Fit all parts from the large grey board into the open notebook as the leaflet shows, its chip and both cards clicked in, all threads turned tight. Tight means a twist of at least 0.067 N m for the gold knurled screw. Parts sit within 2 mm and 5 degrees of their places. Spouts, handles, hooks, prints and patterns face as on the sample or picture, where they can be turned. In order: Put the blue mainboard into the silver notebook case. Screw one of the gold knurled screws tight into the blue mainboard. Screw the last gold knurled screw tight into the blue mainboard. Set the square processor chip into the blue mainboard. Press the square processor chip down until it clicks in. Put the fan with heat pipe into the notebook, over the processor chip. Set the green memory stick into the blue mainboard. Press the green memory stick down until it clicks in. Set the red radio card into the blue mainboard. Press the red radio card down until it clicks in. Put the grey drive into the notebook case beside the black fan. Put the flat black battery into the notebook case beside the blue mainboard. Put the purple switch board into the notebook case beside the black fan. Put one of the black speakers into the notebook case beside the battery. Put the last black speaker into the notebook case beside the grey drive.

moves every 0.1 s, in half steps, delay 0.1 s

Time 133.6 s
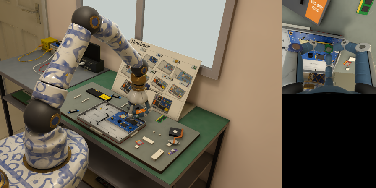C530 R504688526499600502557502418023t500481632i517509633m482510632e459569487

R447520532500464500500
R474526515500482500500
R490518504
hold
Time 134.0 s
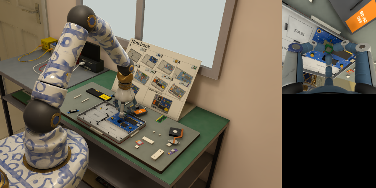C530 R491692532500600501578501437023t500481632i517509633m482510632e456570489

hold
hold
hold
hold
R500502500504498501500
